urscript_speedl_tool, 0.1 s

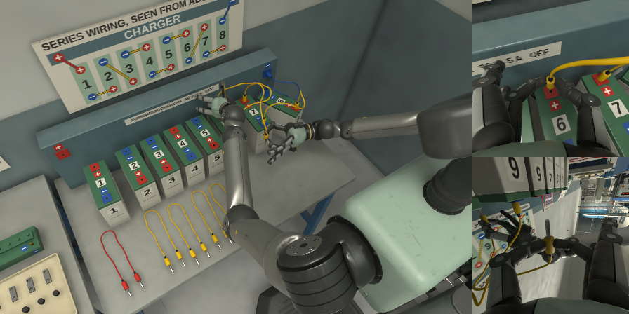R 126 957 749, -98 0 -21, 21 1 -98, 9, tips 0 -15 128, 23 87 141, 0 11 130, -23 77 145. L -46 948 918, -25 54 80, 97 12 22, 9, tips 0 14 144, 23 -77 145, 0 -12 145, -23 -78 145. Base. Camera 1918, 2 82 57, 100 -2 0

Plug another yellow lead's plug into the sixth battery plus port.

speedl(in_tool([0.000, 0.000, 0.000, 0.00, 0.00, 0.00]), a=5) # right
rq_move(255) # right
set_thumb([0.000, 0.000, 0.000]) # right
set_index([0.000, 0.000, 0.000]) # right
set_middle([0.000, 0.000, 0.000]) # right
set_ring([0.000, 0.000, 0.000]) # right
speedl(in_tool([-0.046, 0.005, 0.028, -0.01, 0.01, 0.02]), a=5) # left
rq_move(255) # left
set_thumb([0.000, 0.000, 0.000]) # left
set_index([0.000, 0.000, 0.000]) # left
set_middle([0.000, 0.000, 0.000]) # left
set_ring([0.000, 0.000, 0.000]) # left
set_base([0.000, 0.000, 0.00])
